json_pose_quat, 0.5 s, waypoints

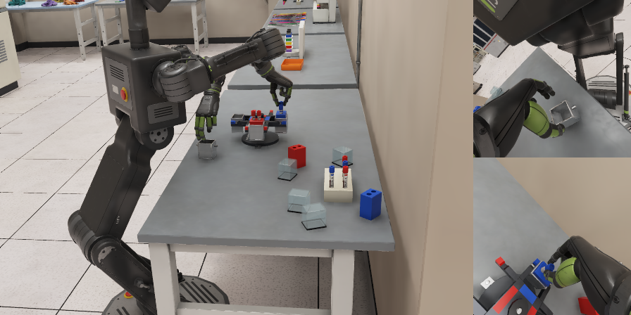R 564 -34 1000, 0 1 -100, 90 -45 -1, 5, tips 15 31 124, 16 56 125, 7 45 62, -10 42 56, -22 42 51. L 233 -5 946, 0 -1 -100, 76 65 -1, 66, tips 15 -6 124, 24 -87 125, 6 -88 125, -10 -41 66, -21 -39 60. Base. Camera -639 -1641 1606, 48 79 -38, 84 -54 -5
{"right": {"position": [0.564, -0.034, 1.000], "rotation": [0.006, -0.850, -0.526, -0.004], "gripper": 0.005, "thumb": [0.015, 0.031, 0.124], "index": [0.016, 0.056, 0.125], "middle": [0.007, 0.045, 0.062], "ring": [-0.010, 0.042, 0.056], "little": [-0.022, 0.042, 0.051]}, "left": {"position": [0.233, -0.005, 0.946], "rotation": [0.000, -0.419, -0.908, 0.003], "gripper": 0.066, "thumb": [0.015, -0.006, 0.124], "index": [0.024, -0.087, 0.125], "middle": [0.006, -0.088, 0.125], "ring": [-0.010, -0.041, 0.066], "little": [-0.021, -0.039, 0.060]}, "base": [0.000, 0.000, 0.000]}

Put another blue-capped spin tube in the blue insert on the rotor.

{"right": {"position": [0.564, -0.034, 0.993], "rotation": [0.005, -0.850, -0.526, -0.005], "gripper": 0.000, "thumb": [0.016, 0.042, 0.121], "index": [0.018, 0.046, 0.122], "ring": [-0.011, 0.042, 0.056]}, "left": {"gripper": 0.067}}
